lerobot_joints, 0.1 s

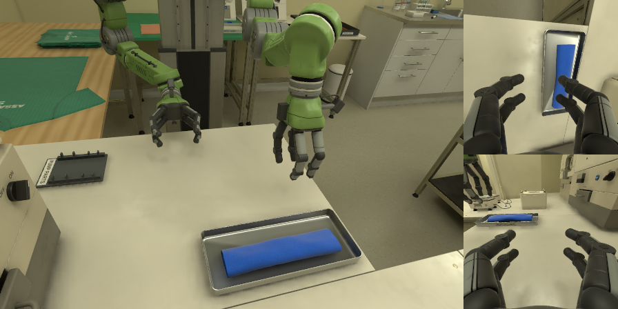R joints -33 -62 48 100 93 37 -19, 454 -113 96, 99 2 -17, 2 -100 0, 80, tips 18 -48 146, 18 48 146, -18 48 147, -18 -48 147. L joints -9 27 51 36 131 130 -38, 669 115 150, 21 0 -98, 98 1 21, 54, tips 18 35 147, 18 -35 147, -18 -35 147, -18 35 147. Torso joints 710. Base. Camera 1051 -143 516, -74 23 -63, 24 97 7
{"right_j1.pos": -32.8, "right_j2.pos": -61.8, "right_j3.pos": 47.9, "right_j4.pos": 100.4, "right_j5.pos": 93.3, "right_j6.pos": 37.4, "right_j7.pos": -18.8, "right_grip.pos": 63, "right_thumb_x.pos": 18.4, "right_thumb_y.pos": -48.0, "right_thumb_z.pos": 146.5, "right_index_x.pos": 18.4, "right_index_y.pos": 47.9, "right_index_z.pos": 146.4, "right_middle_x.pos": -18.4, "right_middle_y.pos": 48.1, "right_middle_z.pos": 147.0, "right_ring_x.pos": -18.4, "right_ring_y.pos": -48.1, "right_ring_z.pos": 146.5, "left_j1.pos": -8.7, "left_j2.pos": 27.4, "left_j3.pos": 51.3, "left_j4.pos": 36.5, "left_j5.pos": 131.4, "left_j6.pos": 129.5, "left_j7.pos": -37.7, "left_grip.pos": 43, "left_thumb_x.pos": 18.4, "left_thumb_y.pos": 35.0, "left_thumb_z.pos": 146.7, "left_index_x.pos": 18.4, "left_index_y.pos": -34.9, "left_index_z.pos": 147.0, "left_middle_x.pos": -18.4, "left_middle_y.pos": -34.9, "left_middle_z.pos": 146.8, "left_ring_x.pos": -18.4, "left_ring_y.pos": 35.0, "left_ring_z.pos": 146.9, "t1.pos": 710.1, "forward.pos": 0.0, "left.pos": 0.0, "turn_left.pos": 0.0}

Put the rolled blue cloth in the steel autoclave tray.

{"right_j1.pos": -32.8, "right_j2.pos": -61.7, "right_j3.pos": 47.9, "right_j4.pos": 100.3, "right_j5.pos": 93.4, "right_j6.pos": 37.4, "right_j7.pos": -18.9, "right_grip.pos": 63, "right_thumb_x.pos": 18.4, "right_thumb_y.pos": -48.2, "right_thumb_z.pos": 146.4, "right_index_x.pos": 18.4, "right_index_y.pos": 48.0, "right_index_z.pos": 146.2, "right_middle_x.pos": -18.4, "right_middle_y.pos": 48.5, "right_middle_z.pos": 147.0, "right_ring_x.pos": -18.4, "right_ring_y.pos": -48.1, "right_ring_z.pos": 146.6, "left_j1.pos": -8.5, "left_j2.pos": 27.9, "left_j3.pos": 52.0, "left_j4.pos": 35.1, "left_j5.pos": 130.5, "left_j6.pos": 131.2, "left_j7.pos": -39.1, "left_grip.pos": 43, "left_thumb_x.pos": 18.4, "left_thumb_y.pos": 34.6, "left_thumb_z.pos": 146.7, "left_index_x.pos": 18.4, "left_index_y.pos": -35.0, "left_index_z.pos": 147.1, "left_middle_x.pos": -18.4, "left_middle_y.pos": -34.9, "left_middle_z.pos": 146.8, "left_ring_x.pos": -18.4, "left_ring_y.pos": 35.2, "left_ring_z.pos": 147.0, "t1.pos": 710.0, "forward.pos": 0.0, "left.pos": 0.0, "turn_left.pos": 0.0}
